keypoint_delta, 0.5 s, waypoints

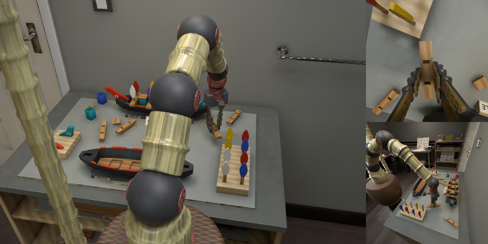R 126 877 1162, 0 100 0, -97 0 -23, 25. Base. Camera 966, -1 59 81, 100 1 0

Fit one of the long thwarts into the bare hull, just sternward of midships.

R499494500492501498509501503 B500500500
